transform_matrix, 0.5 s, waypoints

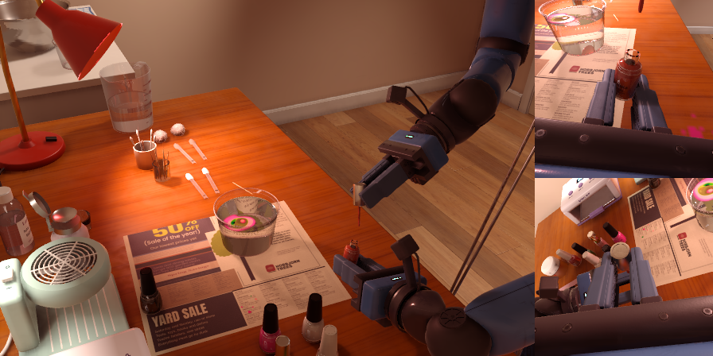R 424 -89 917, 88 9 -46, -8 -93 -35, 18. L 451 -75 801, 6 -97 -24, -98 -1 -19, 22. Camera 827 424 1362, -36 -76 -55, -91 42 0
right matrix: 0.459 -0.081 0.885 0.424 -0.346 -0.933 0.094 -0.089 0.818 -0.349 -0.457 0.917; gripper: 0.018
left matrix: -0.179 -0.982 0.055 0.451 -0.245 -0.010 -0.969 -0.075 0.953 -0.187 -0.239 0.801; gripper: 0.022

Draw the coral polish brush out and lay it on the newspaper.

right matrix: 0.325 -0.510 0.796 0.438 -0.912 -0.391 0.122 -0.102 0.249 -0.766 -0.592 0.902; gripper: 0.012
left matrix: -0.179 -0.982 0.055 0.451 -0.245 -0.010 -0.969 -0.074 0.953 -0.187 -0.239 0.801; gripper: 0.011
